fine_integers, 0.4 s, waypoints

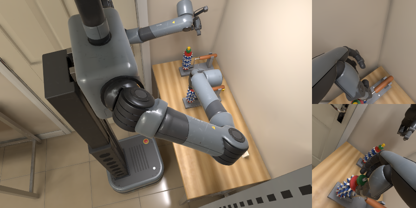R 437 49 215, 1 2 -100, 9 100 2, 31, tips 17 23 124, 26 71 124, 6 71 124, -13 42 57. L 566 315 299, 35 -35 -87, -33 -92 23, 17, tips 17 -23 108, 26 -69 109, 6 -44 75, -13 -40 66. Base. Camera 72 -495 1129, 13 47 -87, 95 -30 -2
43733,4851,21501,1388,31336,388,3118,1708,2312,12359,2571,7090,12437,560,7070,12414,-1348,4212,5721,56637,31548,29903,27464,-4028,5933,1651,1750,-2334,10758,2598,-6893,10880,560,-4379,7502,-1310,-4011,6615,0,0,0

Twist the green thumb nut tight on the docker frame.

43904,4822,21561,-9136,29935,291,3148,1722,2328,12364,2577,7065,12492,560,7086,12500,-1334,4019,6559,56597,31463,29952,27464,-4035,5931,1665,1735,-2301,10765,2651,-6897,10883,560,-4380,7513,-1328,-4009,6626,2,0,3
